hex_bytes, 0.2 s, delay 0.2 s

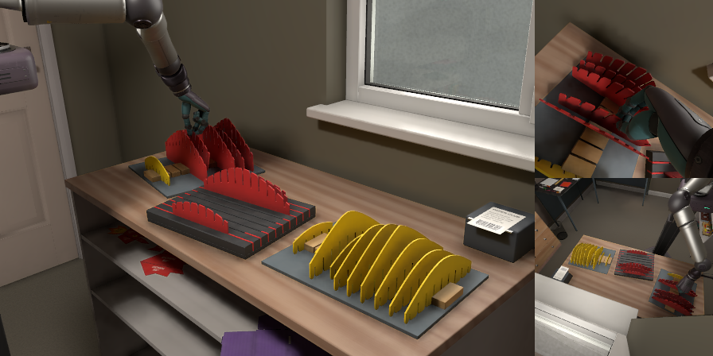R -254 504 1687, -19 98 -12, 82 22 53, 0, tips 15 41 124, 23 54 125, 6 54 125, -10 40 58, -21 40 53. Base. Camera 632, -1 37 93, 100 4 0

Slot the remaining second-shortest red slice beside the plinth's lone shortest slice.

7FB7D06BD7407FE802FFF8008008008008008008008008007F28097FB800800800800800800
